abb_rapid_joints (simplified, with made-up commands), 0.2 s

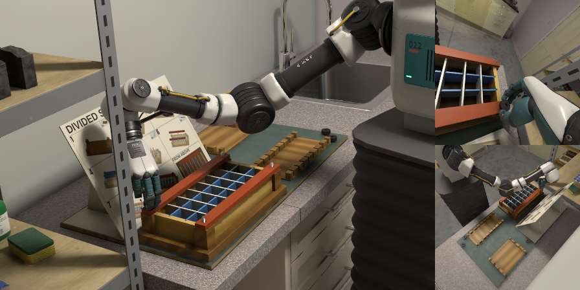R joints 42 34 69 65 -104 -69, 522 -392 111, -1 0 -100, 35 94 0, 19, tips 15 28 124, 24 61 126, 6 62 126, -10 40 65, -21 39 58. Torso joints 451. Base. Camera 1320 733 815, -62 -69 -39, -73 68 -6
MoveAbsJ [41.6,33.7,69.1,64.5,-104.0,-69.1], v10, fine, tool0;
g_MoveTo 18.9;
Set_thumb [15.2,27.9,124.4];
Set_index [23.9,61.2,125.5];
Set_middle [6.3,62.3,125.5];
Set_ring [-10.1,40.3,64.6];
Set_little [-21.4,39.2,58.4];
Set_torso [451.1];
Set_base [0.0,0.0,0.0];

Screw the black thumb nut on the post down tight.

MoveAbsJ [33.4,36.6,80.4,64.1,-93.9,-51.0], v300, fine, tool0;
g_MoveTo 2.9;
Set_thumb [16.2,44.9,119.4];
Set_index [21.9,53.2,122.5];
Set_middle [6.3,52.3,121.5];
Set_ring [-10.1,40.3,61.6];
Set_little [-20.4,40.2,55.4];
